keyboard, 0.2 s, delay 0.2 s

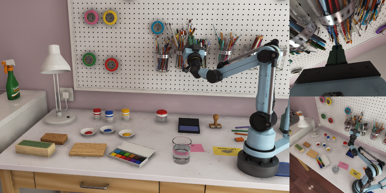R 228 190 1479, -3 -58 81, -98 -14 -14, 6. Camera 1455, 0 31 95, 100 0 0

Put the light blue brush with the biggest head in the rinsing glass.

-
